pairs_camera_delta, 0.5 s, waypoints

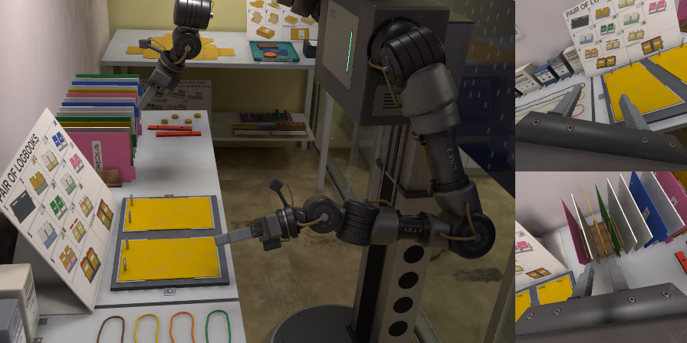R -307 -185 1527, -61 70 37, 1 -46 89, 28. L -71 140 1164, -97 26 -1, 2 10 99, 69. Base. Camera 1616, 5 -89 -46

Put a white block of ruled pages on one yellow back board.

R: position x=+0 y=+0 z=-1 | L: position x=-69 y=+11 z=-51 rotation rx=-18.3 ry=+10.0 rz=-3.8 grip=-32 | base forward=+0 left=+0 turn_left=-0.1
